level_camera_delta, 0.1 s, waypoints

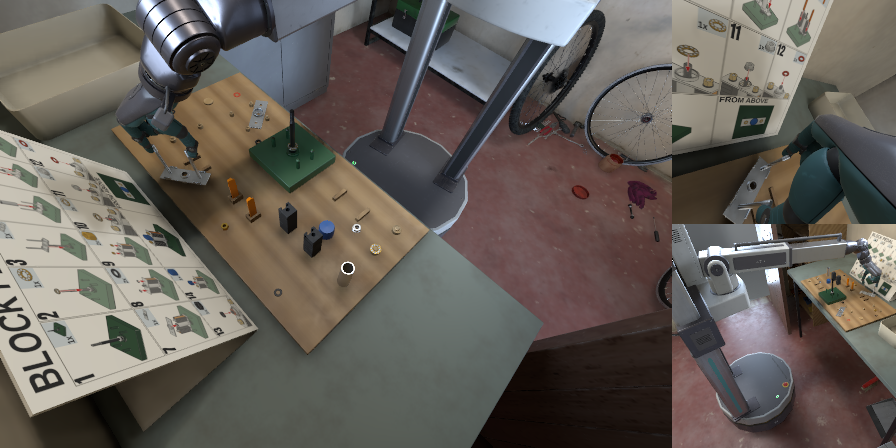R -250 425 377, 10 99 6, -99 9 12, 38, tips 15 5 122, 15 82 123, 7 33 77, -9 30 71, -17 31 62. Base. Camera 1325, 9 86 50, 99 -11 0

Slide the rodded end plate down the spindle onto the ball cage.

R504484502500500500485t500504500i500496500m500500500r500500499l500500501 B500500500
